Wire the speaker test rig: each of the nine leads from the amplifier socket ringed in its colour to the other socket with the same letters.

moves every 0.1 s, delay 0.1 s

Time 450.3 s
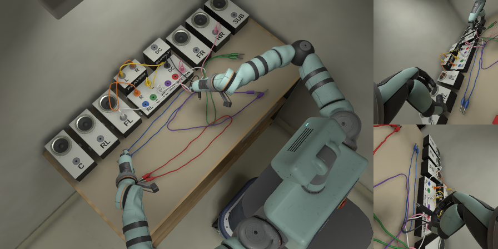C571 R512817402499590543400500498000t514532591i516545592m505538552e602780417 L451800322492597525529526408013t514478590i514443591m506463562e485757221

R516493525517493501500
R517493525517493501500
R517493524516493502500
R516494522515494502500
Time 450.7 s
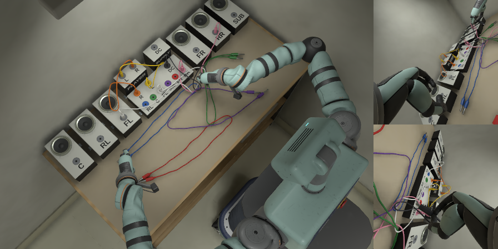C571 R519814414492576565401500487000t514532591i516545592m505538552e613780420 L451800322492597525529526408013t514478590i514443591m506463562e485757221

R513495517512495502500
R508496512508497502500
R505497506505498501500
R503498502
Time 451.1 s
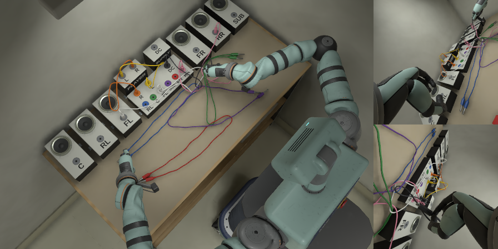C571 R524812422484563576402500480000t514532591i516545592m505538552e622780421 L451800323492597524529526408013t514478590i514443591m506463562e485757221

R501499500
hold
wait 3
R500498500
hold
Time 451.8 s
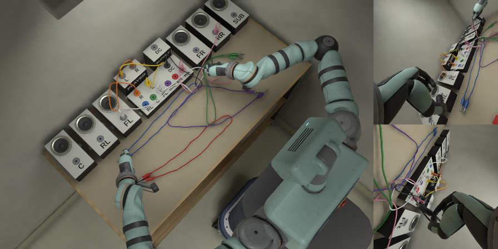C571 R524812423483561577402500479000t514532591i516545592m505538552e623780421 L451800323492597524529526408013t514478590i514443591m506463562e485757221

hold
hold
B504500500
B515501500
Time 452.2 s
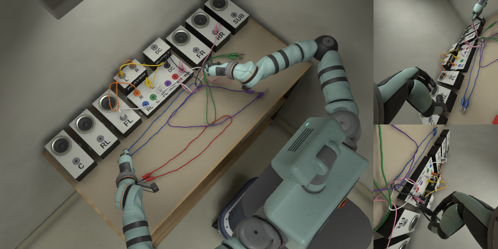C571 R524811423483561577402500479000t514532591i516545592m505538552e622780421 L451800323492597524529526408013t514478590i514443591m506463562e485757221

R500500501 B529502501
B539502501
B541502501
B535502501
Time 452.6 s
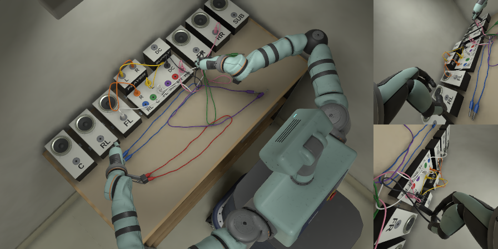C571 R513812432483561577402500479000t514532591i516545592m505538552e613780428 L440800331492597524529526408013t514478590i514443591m506463562e476757229

B521502501
hold
hold
hold
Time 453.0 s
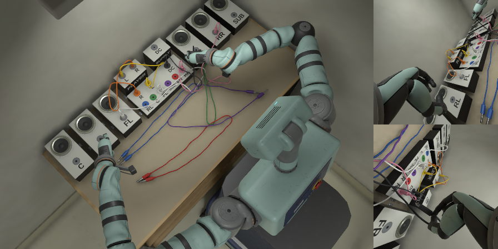C571 R506812436483561577402500478000t514532591i516545592m505538552e606780435 L434800335492597524530526408013t514478590i514443591m506463562e470757234

hold
hold
hold
hold
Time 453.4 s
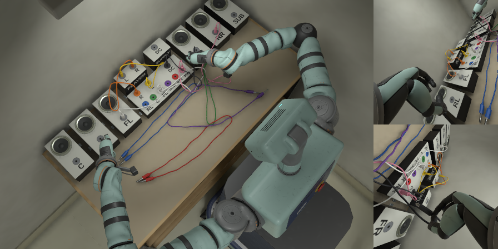C571 R506812437483562577402500478000t514532591i516545592m505538552e605780434 L434800336492597524530525408013t514478590i514443591m506463562e469757234

hold
hold
hold
hold
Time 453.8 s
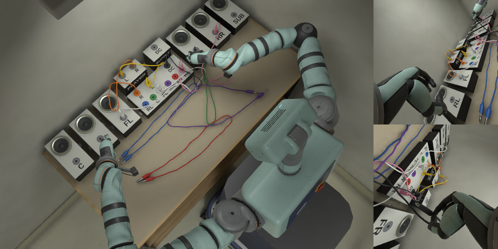C571 R507811436483561577402500478000t514532591i516545592m505538552e606780434 L434800335492597525530526408013t514478590i514443591m506463562e469757234

R499499505501499500500
R497498510503499501500
R494499517505498502500
R490500524506497502500
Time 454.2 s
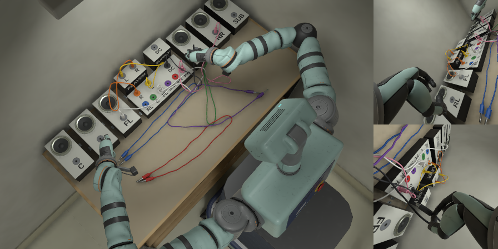C571 R505811440482559579403500477000t514532591i516545592m505538552e606780434 L434800335492597524530526408013t514478590i514443591m506463562e469757234

R486501527507497502500
R483501525506498502500i502491495
R478500518504499501500t502511494i502490494
R474500511503499501500t502512493i502488493
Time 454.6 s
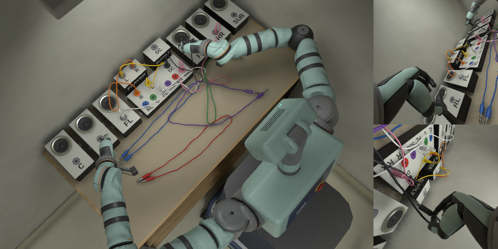C571 R498812451477552583404500474000t514532591i516545592m505538552e603783434 L434800335492597524530526408013t514478590i514443591m506463562e469757234

R472501507t502514491i503487491
R471501506t503515490i503486490
R470501505500500500500t503517489i503484489
R470501505
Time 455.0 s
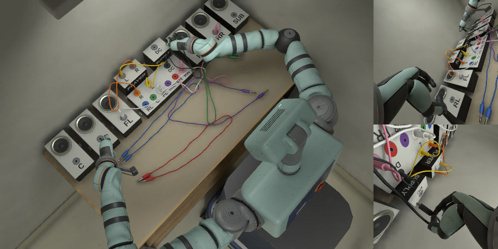C571 R485814455477550583404500473000t514532590i516545592m505538552e592785432 L434800335492597524530526408013t514478590i514443591m506463562e469757234

R473501504
R476503503
R479505501e476501489
R483506501
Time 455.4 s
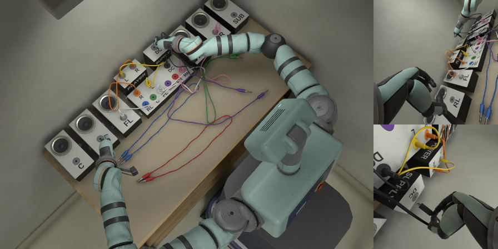C571 R473816457477550583404500473000t514532590i516544592m505538552e579787427 L434800335492597524530526408013t514478590i514443591m506463562e469757234

R486505501
R489505500t502513492i503488492
R493504500t501509495i501492495
R496502500t501508496
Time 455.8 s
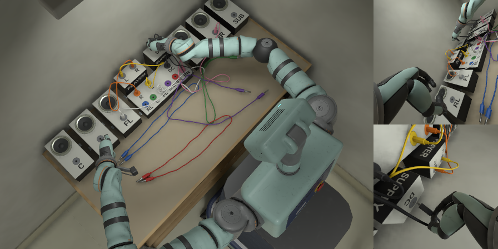C571 R466819457477550583404500473000t514532591i516544592m505538552e572787423 L434800335492597524530526408013t514478590i514443591m506463562e469757234

hold
Ri497494496
hold
hold
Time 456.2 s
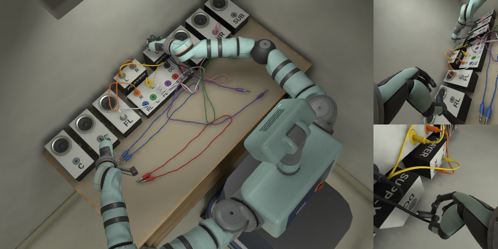C571 R465819457477550583404500473000t513532591i520543591m505538552e570788422 L434800335492597524530526408013t514478590i514443591m506463562e469757234

hold
Rt503506497i498495497
Rt502504498i497497498m500500502
hold
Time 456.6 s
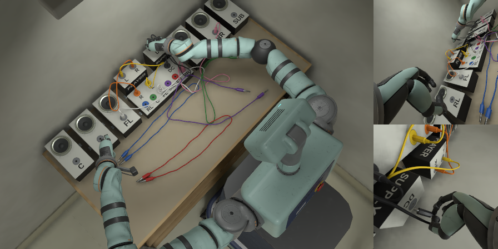C571 R465819457477550583404500473000t513532591i518544592m505538552e570788422 L434800335492597524530526408013t514478590i514443591m506463562e469757234

Rm500499503
hold
Rt502506497i501494497
hold
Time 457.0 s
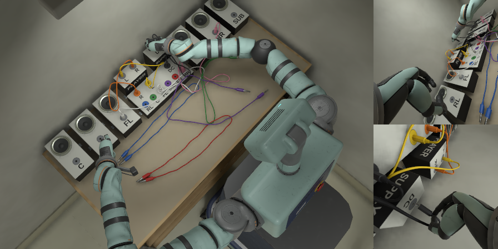C571 R465819457477550583404500473000t513532591i516545592m505537555e570788422 L434800335492597524530526408013t514478590i514443591m506463562e469757234

R502499500t502508496i501493496m500500499
R500500502
R498501504t503509495i502492495m500501498
R497501504
R496502505
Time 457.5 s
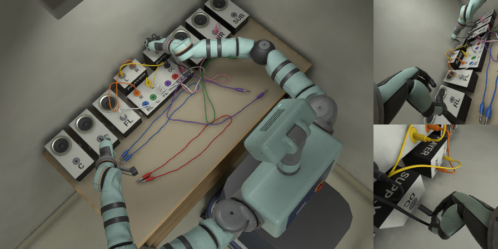C571 R464820458477550583404500473000t513532591i516545592m506537554e569788422 L434800335492597524530526408013t514478590i514443591m506463562e469757234

R496502505
R498502503
R500500502
hold
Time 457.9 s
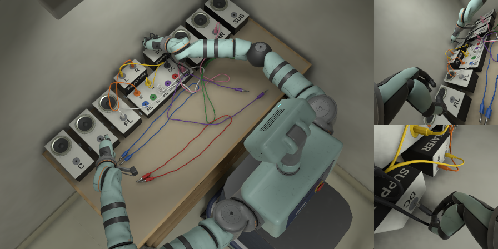C571 R462821460477550583404500473000t513532591i516545592m505538553e567788420 L434800335492597524530526408013t514478590i514443591m506463562e469757234

hold
hold
hold
R503500499
R503501499
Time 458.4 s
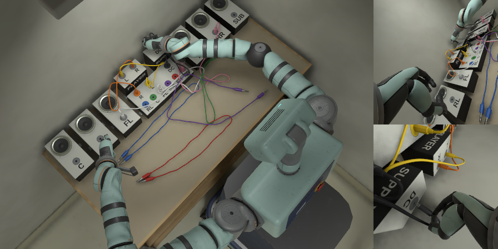C571 R462822460477550583404500473000t513532591i516545592m505538553e566788419 L434800335492597524530526408013t514478590i514443591m506463562e469757234

R503502499
R503502499
hold
R502500499t503510494i502491494m500500499
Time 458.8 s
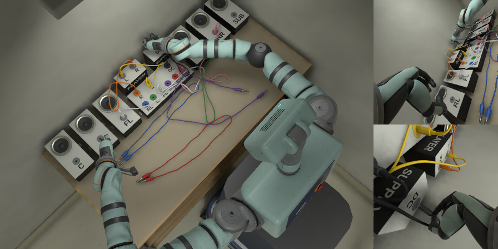C571 R462823460477550583404500473000t513532591i516545592m505538553e567789420 L434800335492597524530526408013t514478590i514443591m506463562e469757234

Rt503512493i502489493
Rt504514492i503488492
Rt504515491i503486491
Rt504517490i503485489
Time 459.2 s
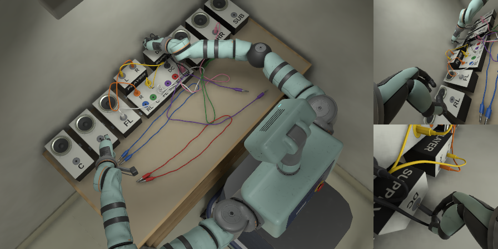C571 R462823460477550583404500473000t513532590i516545592m506538553e567789420 L434800335492597524530526408013t514478590i514443591m506463562e469757234

Rt504517489
hold
Rt505519487i504482486
R503499497t505521485i504481484
R505499495
R507499493t506522484i505480483
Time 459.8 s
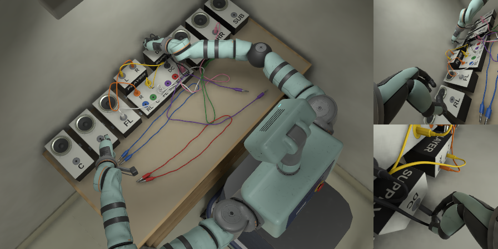C571 R463822460477550584404500473000t513533591i516545592m506538553e567789420 L434800335492597524530526408013t514478590i514443591m506463562e469757234

R507500492
R506503493
R506505495t506523483i506478481
R504508497
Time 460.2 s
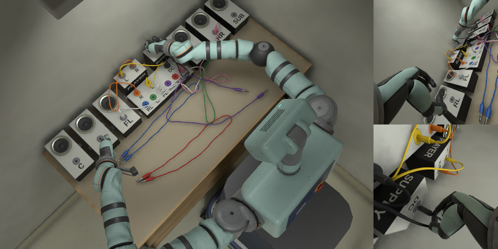C571 R465822457477549584404500473000t513533591i516545593m506538553e570790421 L434800335492597524530526408013t514478590i514443591m506463562e469757234

R503511499
R502512501
R502512501
hold
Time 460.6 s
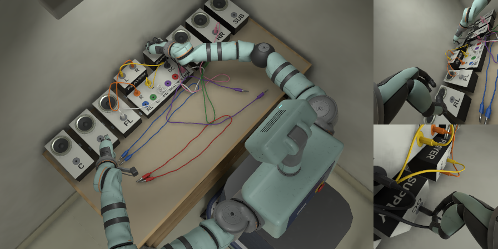C571 R465824457476549584404499473000t512533590i515546593m506538553e570792421 L434800335492597525530526408013t514478590i514443591m506463562e469757234

hold
hold
R502508500t507520486i506479482m500500501
R502505500500500499500t505509494i503490491m500499504
R502502500500500500500t503495499i500505497m500498507
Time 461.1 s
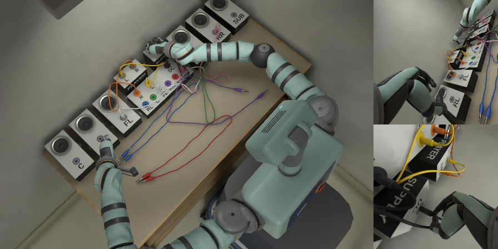C571 R465824457476549584404499473000t511533590i515546593m506538553e570792421 L434800335492597525530526408013t514478590i514443591m506463562e469757235

R502500499t503488502i499511499m500499505
R502499499t503487502i499512499m500500503
Rt502488501m500500502
Rt501492500i499503500m500500504
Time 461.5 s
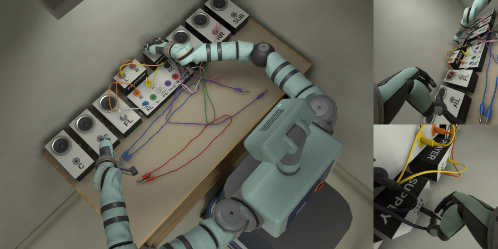C571 R465825457476549584404499473007t514525591i515554591m506536559e570792422 L434800335492597524530526408013t514478590i514443591m506463562e469757234

hold
Rt500497500
Rt500499500i500499500
hold
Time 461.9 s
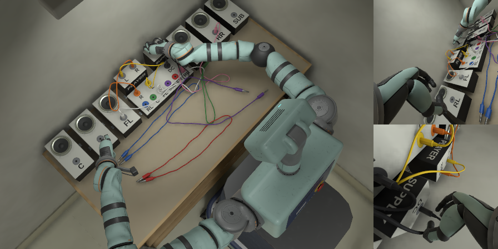C571 R465824456476549584404499473016t515518591i514558591m506536562e571792422 L434800335492597524530526408013t514478590i514443591m506463562e469757234

R502498500t499501500i500497500
R502498500t500504500i501495500
Rt500504500
Rt500504500i501495500
Rt500504500i500495500
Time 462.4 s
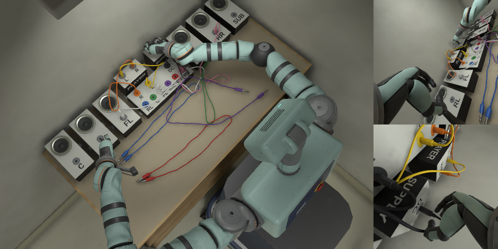C571 R465824457476549584404499473011t515521590i515553592m506536562e571792422 L434800335492597524530526408013t514478590i514443591m506463562e469757234

Ri500495500
Rt500503500i500495500
Rt500503500i501495500
Rt500504500i500499500
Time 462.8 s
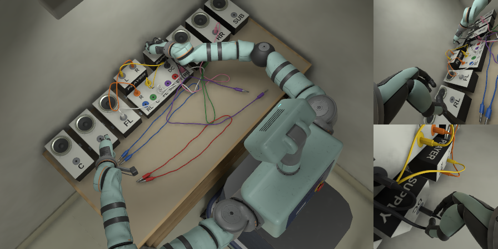C571 R465824457476549584404499473004t515525591i515548592m506536562e571792422 L434800335492597524530526408013t514478590i514443591m506463562e469757234

Rt500504500i500501500
Rt500504500
Rt500504500
Rt500504500
Rt500504500
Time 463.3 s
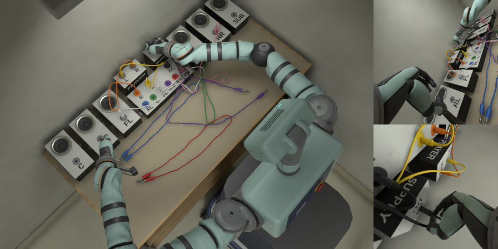C571 R465824457476549584404499473000t515531591i515548592m506536563e571792422 L434800335492597524530526408013t514478590i514443591m506463562e469757234

Rt500500499i500499499
Rt500503498i501495498m500500499
Rt500504497i501494497m500500497
Ri501495498
Ri501495498m500500497
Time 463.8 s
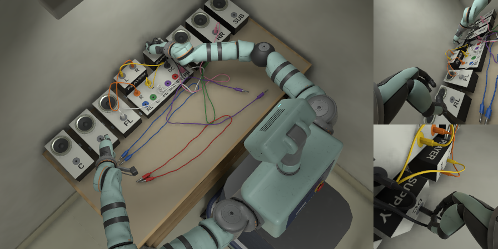C571 R465824457476549584404499473000t515532590i516547592m506536562e571792422 L434800335492597524530526408013t514478590i514443591m506463562e469757234

Rm500500497
hold
Rm500500497
hold
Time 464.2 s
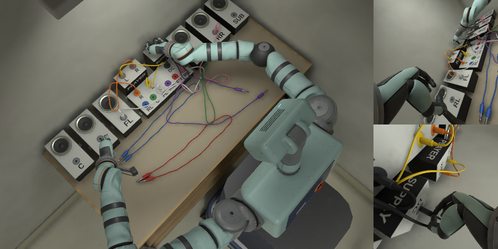C571 R465824457476549584404499473000t515532590i516547592m506536558e571792422 L434800335492597524530526408013t514478590i514443591m506463562e469757234

Rm500500498
Rt500501499i500499498m500500501
Rt500495500i499505499m500500504
Rt500490502i499509500m500500505
Rt500490501i499510501m500500505
Rt500492500
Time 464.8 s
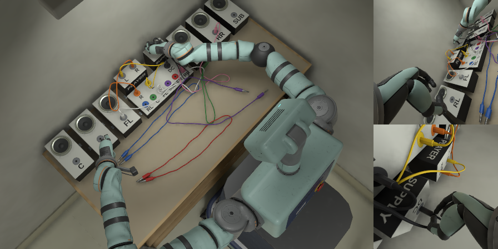C571 R465824457476549584404499473002t515529590i515551591m506536559e571792422 L434800335492597524530526408013t514478590i514443591m506463562e469757234

Rt500495499i500503500
Rt500496500
Rt500497500
hold
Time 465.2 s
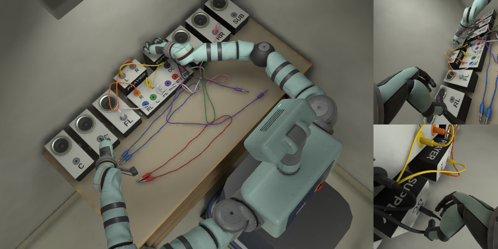C571 R465824457476549584404499473014t514520590i515557592m506536562e571792422 L434800335492597524530526408013t514478590i514443591m506463562e469757234

Rt500499500
hold
Rt500500501
Rt499496501i499504500
R502497500t498489500i498509500
R502496499t498482502i498514503
R503493496t498475507i499517509
R504490493t498472509i499515512
